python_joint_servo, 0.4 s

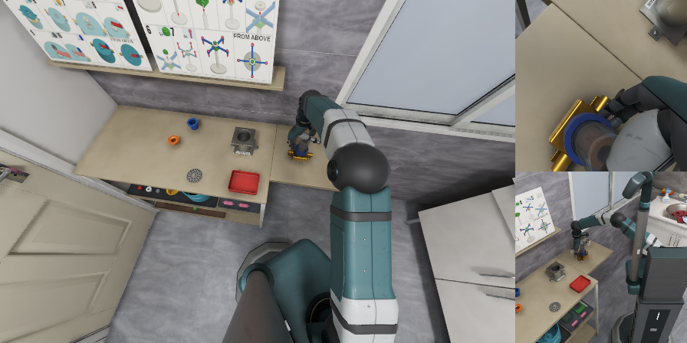R joints -62 55 63 61 -76, 371 529 83, 45 -39 -80, -58 55 -60, 96, tips 14 -24 118, 20 96 125, 2 93 126. Torso joints 628. Base. Head 61 64. Camera -32 231 738, 21 39 -90, 88 -48 0
arm.servo_j([-1.083, 0.965, 1.099, 1.060, -1.320])
arm.gripper.move(0.096)
arm.move_thumb(0.014, -0.024, 0.118)
arm.move_index(0.020, 0.096, 0.125)
arm.move_middle(0.002, 0.093, 0.126)
torso.move(0.628)
base.move(0.000, 0.000, 0.000)
head.move(1.073, 1.113)

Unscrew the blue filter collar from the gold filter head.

arm.servo_j([-1.075, 0.944, 1.141, 1.058, -1.659])
arm.gripper.move(0.088)
arm.move_thumb(0.014, -0.024, 0.119)
arm.move_index(0.020, 0.077, 0.127)
arm.move_middle(0.003, 0.075, 0.124)
base.move(0.000, 0.000, -0.001)
